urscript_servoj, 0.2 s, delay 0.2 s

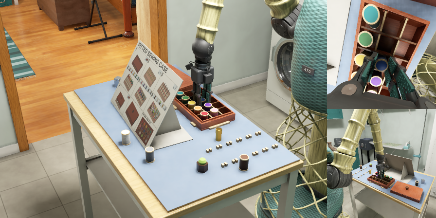R joints 151 5 -2 134 -13 -17 106, 530 -258 70, 0 0 -100, -99 14 0, 30. Torso joints 606. Base. Camera 1631 1028 1032, -49 -70 -51, -81 59 -3
servoj([2.6372, 0.0915, -0.0397, 2.3346, -0.2192, -0.3047, 1.8419])
rq_move(187)
set_torso([0.606])
set_base([0.000, 0.000, 0.0000])

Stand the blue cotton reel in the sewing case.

servoj([2.6370, 0.0933, -0.0401, 2.3338, -0.2195, -0.3066, 1.8410])
rq_move(153)
set_base([0.000, 0.000, 0.0001])
